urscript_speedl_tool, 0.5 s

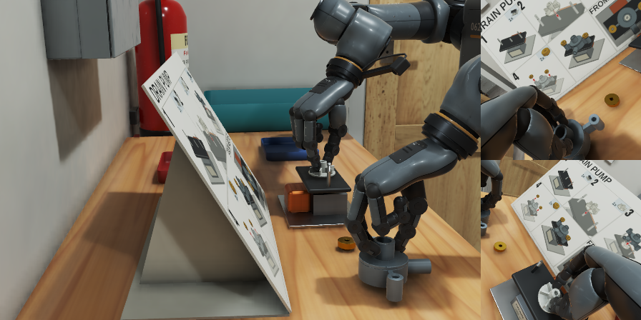R 127 249 902, 0 100 -2, -88 -1 -48, 3, tips 17 31 123, 24 58 125, 6 44 67, -13 42 59. L 174 285 645, -1 100 1, 100 1 5, 18, tips 17 -30 123, 25 -64 124, 6 -64 124, -14 -43 56. Camera 341, 0 27 96, 100 2 0

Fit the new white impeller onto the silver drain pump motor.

speedl(in_tool([-0.001, -0.001, 0.013, 0.00, 0.00, 0.00]), a=5) # right
rq_move(235) # right
set_thumb([-0.003, -0.017, 0.003]) # right
set_index([0.002, 0.017, 0.004]) # right
set_middle([0.000, 0.000, -0.002]) # right
set_ring([0.000, 0.000, 0.000]) # right
speedl(in_tool([0.000, 0.000, 0.000, 0.00, 0.00, 0.00]), a=5) # left
rq_move(248) # left
set_thumb([0.000, 0.000, 0.000]) # left
set_index([0.000, 0.000, 0.000]) # left
set_middle([0.000, 0.000, 0.000]) # left
set_ring([0.000, 0.000, 0.000]) # left
